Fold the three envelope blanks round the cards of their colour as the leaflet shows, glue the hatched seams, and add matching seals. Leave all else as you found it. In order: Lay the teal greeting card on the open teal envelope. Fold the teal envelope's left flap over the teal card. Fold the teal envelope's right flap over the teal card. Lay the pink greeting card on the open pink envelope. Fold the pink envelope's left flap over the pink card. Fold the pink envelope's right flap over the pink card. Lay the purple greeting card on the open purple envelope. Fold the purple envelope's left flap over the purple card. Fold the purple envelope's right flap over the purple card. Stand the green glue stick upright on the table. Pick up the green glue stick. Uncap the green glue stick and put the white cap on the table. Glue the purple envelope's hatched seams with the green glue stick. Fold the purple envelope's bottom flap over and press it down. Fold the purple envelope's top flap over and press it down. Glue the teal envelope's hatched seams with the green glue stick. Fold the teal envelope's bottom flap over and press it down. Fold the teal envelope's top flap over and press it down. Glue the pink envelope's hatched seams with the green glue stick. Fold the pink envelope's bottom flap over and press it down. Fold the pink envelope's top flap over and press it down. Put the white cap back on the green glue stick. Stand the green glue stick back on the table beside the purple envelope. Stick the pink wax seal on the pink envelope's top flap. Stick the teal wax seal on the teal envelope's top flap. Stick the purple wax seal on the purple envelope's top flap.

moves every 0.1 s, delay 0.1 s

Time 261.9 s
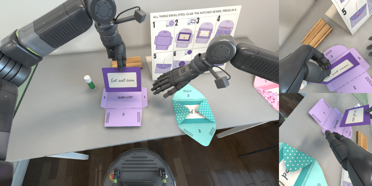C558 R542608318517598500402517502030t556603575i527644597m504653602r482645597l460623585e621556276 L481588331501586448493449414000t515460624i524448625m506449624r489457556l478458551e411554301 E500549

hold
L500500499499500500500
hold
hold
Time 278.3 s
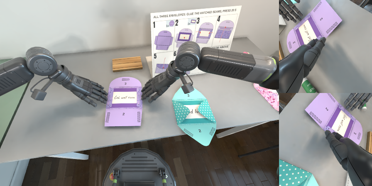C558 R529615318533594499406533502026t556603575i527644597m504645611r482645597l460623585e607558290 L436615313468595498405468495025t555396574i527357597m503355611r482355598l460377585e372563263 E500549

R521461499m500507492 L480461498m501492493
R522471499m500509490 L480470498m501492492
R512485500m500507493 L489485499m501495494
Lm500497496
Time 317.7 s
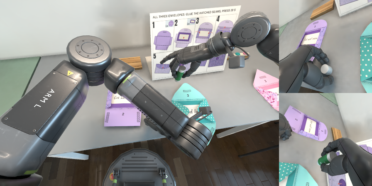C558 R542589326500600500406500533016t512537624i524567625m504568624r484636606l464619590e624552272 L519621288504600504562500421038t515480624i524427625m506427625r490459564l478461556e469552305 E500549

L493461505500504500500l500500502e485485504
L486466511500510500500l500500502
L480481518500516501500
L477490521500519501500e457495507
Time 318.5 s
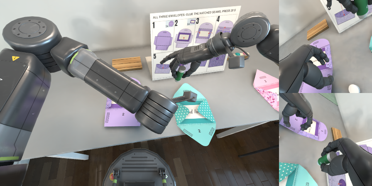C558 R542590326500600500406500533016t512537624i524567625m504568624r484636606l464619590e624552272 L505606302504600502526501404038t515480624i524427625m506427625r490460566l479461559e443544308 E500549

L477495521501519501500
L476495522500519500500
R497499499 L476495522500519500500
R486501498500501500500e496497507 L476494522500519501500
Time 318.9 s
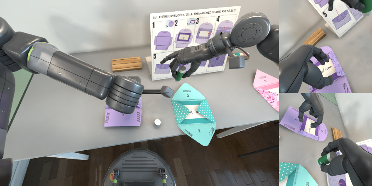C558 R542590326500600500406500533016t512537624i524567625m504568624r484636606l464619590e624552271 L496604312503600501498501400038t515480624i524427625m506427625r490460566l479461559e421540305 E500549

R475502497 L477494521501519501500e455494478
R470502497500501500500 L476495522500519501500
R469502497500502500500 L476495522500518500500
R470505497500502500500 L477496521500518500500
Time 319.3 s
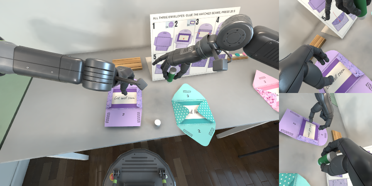C558 R532591326500600500406500534016t512537624i524567625m504568624r484636606l464619590e621551277 L486603322502600500470501405038t515480624i524427625m506427625r490460566l479461559e402538296 E500549

R469503497500502500500 L477495522501519501500
R470502497 L476495521500519501500
R470502497500501500500 L475495519500519501500
R471503497500502501500 L472496515500519501500
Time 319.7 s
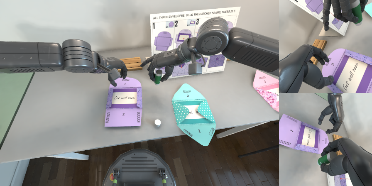C558 R519593325500600499407500537016t512537624i524567625m504568624r484636606l464619590e614552285 L476601332501600500445500417038t515480624i524427625m506427625r490460566l479461559e389538286 E500549

R471503497 L467498510500519502500
R470503497501502500500 L460500501500519503500
R470503497e477498518 L455503492499518503500
R471503497500501500500e477498516 L452504485498516504500e477507469
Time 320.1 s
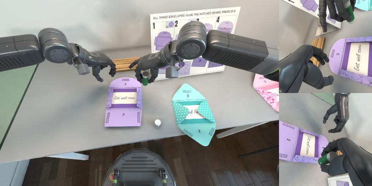C558 R506595324500600499408500539016t512537624i524567625m504568624r484636606l464619590e605552292 L460601334498600499424498435038t515480624i524427625m506427625r490460566l479461559e380539277 E500549

R471503497500502501500e476500515 L450505482498515505500e479507467
R471502497500502501500e476500514 L451505481498515504500e482508468
R471503497 L451507479497516504500e484510469
R472503498500501500500 L451505480498515505500e487508471
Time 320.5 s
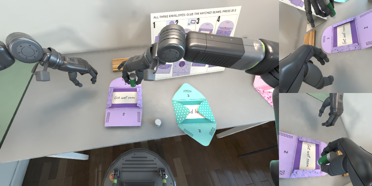C558 R493596323499600499409500541016t512537624i524567625m504568624r484636606l464619590e595551299 L439603327492600497412492454038t515480624i524427625m506427625r490460566l479461559e371543262 E500549

R472504497500502500500 L451506480498515505500
R472504497500502501500 L451506480498515505500
R471502497500502501500 L454505481498514505500
R471502497 L472502488498509503500
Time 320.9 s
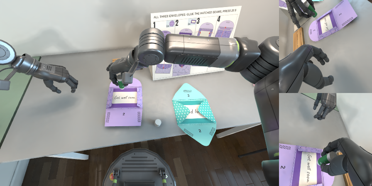C558 R481598322499600498410500543016t512537624i524567625m504568624r484636606l464619590e583552304 L417606318486599497405486474038t515480624i524427625m506427625r490460566l479461559e366546249 E500549

R471503497500501500500 L490500495
R472504498500502501500
R472503498 L502499500
R472502497501502500500e471498504
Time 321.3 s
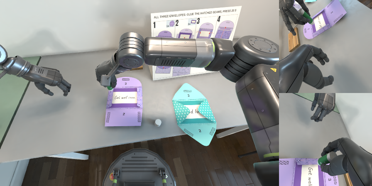C558 R468600321499600498411500546016t512537624i524567625m504568624r484636606l464619590e571553307 L412607316484599497403484480038t515480624i524427625m506427625r490460566l479461559e365547246 E500549

R474502497e472497503
R484501498
R495500499500500501500
hold
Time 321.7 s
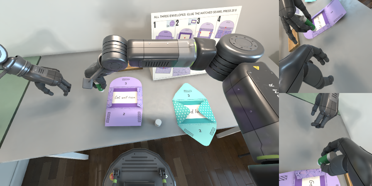C558 R459601321499600498412500547016t512537624i524567625m504568624r484636606l464619590e561553309 L412607316484599497404484480038t515480624i524427625m506427625r490460566l479461559e366547246 E500549

hold
hold
hold
hold
R502498499 L502499500
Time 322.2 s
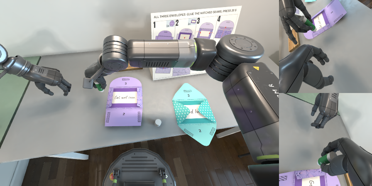C558 R459601321498600498412499547016t512537624i524567625m504568624r484636606l464619590e561553309 L412607316484599497404483480038t515480624i524427625m506427625r490460566l479461559e365547246 E500549

hold
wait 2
Lt500499500i500499500
Lt515494500i501489501m500495501r500501501
Lt541473493i502468497m500474503r500502515l501502505
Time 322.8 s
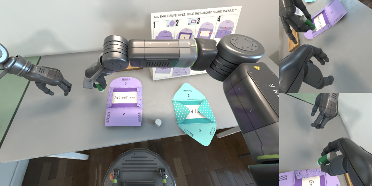C558 R459601321498600498412499547016t512537624i524567625m504568624r484636606l464619590e561553309 L413607317484599497404483480038t515480624i524427625m506427625r490460566l479461559e365547247 E500549

Lt551453477i503445484m500449497r496477547l497493528
Lt537438461i502447477m499435482r492425548l487458544
Lt502438454i501463476m498448476r492396513l479422523
Lt488460470m498476485l482428501
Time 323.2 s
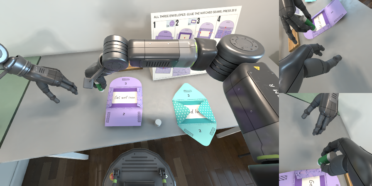C558 R459601321498600498412499547016t512537624i524567625m504568624r484636606l464619590e561553309 L413607317484599497404483480047t569437605i527374613m506377624r487439613l476454589e365547247 E500549

Lt486479484i500494493m499490491l495454482
Lt494494496i500497496m500494494r500490492l500488491
Lt497498499r500497497l501494494 B499499501
B495492507
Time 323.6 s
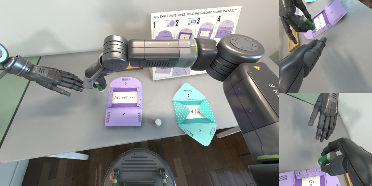C558 R459601321498600498412499547016t512537624i524567625m504568624r484636606l464619590e561553309 L413607317484599497404483480028t558397574i527358598m504349605r482357598l459380589e365547247 E500549

B487480518
B479468529
L504495496 B473460536
B472458537
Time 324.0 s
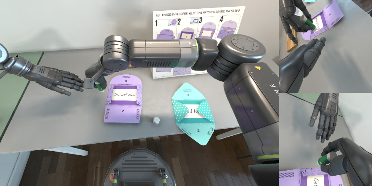C559 R460601320499600498412500547016t512537624i524567625m504568624r484636606l464619590e563553307 L414607316484599496403484480030t556396574i527357597m504346602r482356597l460377585e367547245 E500549

B475463534
B482473525
B492488512
hold
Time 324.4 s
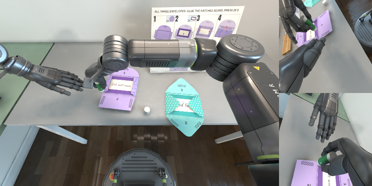C558 R458600321498600498412499547016t512537624i524567625m504568624r484636606l464619590e559554310 L412606317483599497404483479030t556396574i527357597m504346602r482356597l460377585e364548248 E500549

hold
hold
hold
hold
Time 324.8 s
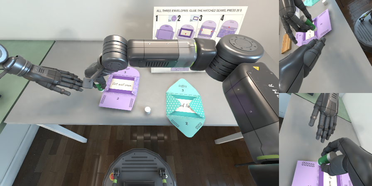C558 R459601321499600498412500547016t512537624i524567625m504568624r484636606l464619590e561553308 L412607317484599496403484480030t556396574i527357597m504346602r482356597l460377585e366547246 E500549

L502498498
hold
hold
hold
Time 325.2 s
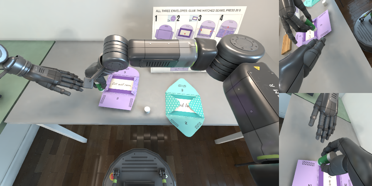C558 R459601321498600498412499547016t512537624i524567625m504568624r484636606l464619590e561553309 L412607317484599497404483480030t556396574i527357597m504346602r482356597l460377585e365547247 E500549

Lm500501501r501503504l501501502
Lm499507507r502507507l503501502
Lm499507507r503507507l504501502
Lm499507507r502507506l502502503
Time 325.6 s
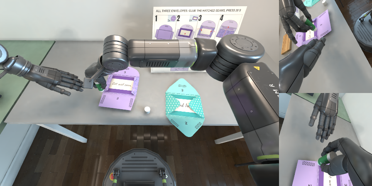C558 R459601321498600498412499547016t512537624i524567625m504568624r484636606l464619590e561553309 L413607317484599497404483480028t556396574i527357597m504350606r483360602l462378587e365547247 E500549

Lm499508507r500507506l497506506
Lm498508506r496508506l496506506
Lm497508506r495508506l496506506
Lm499508506r495508505l496507505
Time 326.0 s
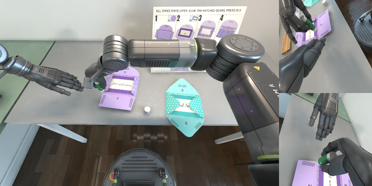C558 R459601321498600498412499547016t512537624i524567625m504568624r484636606l464619590e561553309 L413607317484599497404483480023t556396574i527357597m502360614r482369610l460384593e365547247 E500549

Lm502508505r497508505l496507505
Lm503508505r499508505l497507505
Lm502509505r500508504l497507504
Lm500509504r501508504l497508504
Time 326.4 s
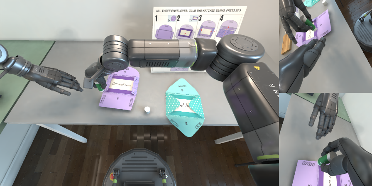C558 R459601321498600498412499547016t512537624i524567625m504568624r484636606l464619590e561553309 L413607317484599497404483480018t556396574i527357597m504370621r479379616l456392599e365547247 E500549

Lm500509504r501508504l497508504
Lm500509504r501509503l498508503
Lm500509503r501509503l500507503
L502498499m500509503r501509503l501507503
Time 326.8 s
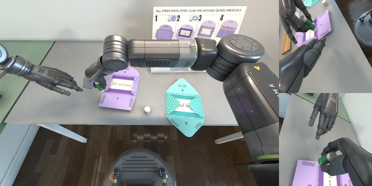C558 R459601321498600498412499547016t512537624i524567625m504568624r484636606l464619590e561553309 L413607317484599497404483480012t556396574i527357597m504381626r480390621l452403604e365547247 E500549

Lm500509503r501509502l502507503
Lm500509502r501509502l502507503
Lm500509502r501509502l502507502
Lm500509502r502509501l502507502
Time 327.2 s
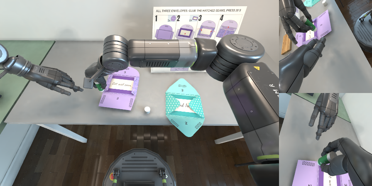C558 R459601321498600498412499547016t512537624i524567625m504568624r484636606l464619590e561553309 L413607317484599497404483480006t556396574i527357597m504393629r481401623l455411607e365547247 E500549

R500508499 Lm500509501r502509501l502507502
R500526500 Lm500509501r501509501l503507501
R500532500 Lm500509501r501509500l503507501
R500524499 Lm500509500r501509500l503507501
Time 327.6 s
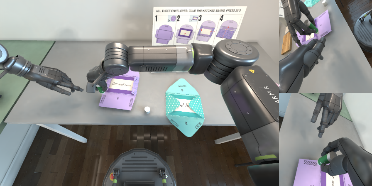C558 R459608321499600498412500547016t512537624i524567625m504568624r484636606l464619590e561556309 L413607317484599497404483480001t556396574i527357597m504404631r483413625l458420609e365547247 E500549

R500512499500500500500 Lm500509500r501509500l503507500
Lm500509500r501509499l503506500
R501500496 Lm500509499r501509499l501506500
R500498491 Lm500509499r501509499l501506499
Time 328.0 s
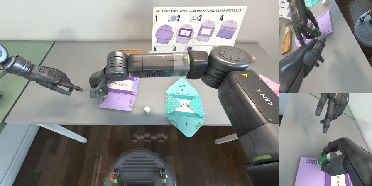C558 R459613321499600498412500547016t512537624i524567625m504568624r484636606l464619590e560561308 L413607317484599497404483480000t556396574i527357597m504415631r484424624l461429610e365547247 E500549

R500498488 Lm501509499r501508498l500506499
R499498486 Lm501509498r502508498l500506499
R499498486 Lm500509498r502508498l500506499
R499498486e496497501 Lm500509498r501508497l500506498
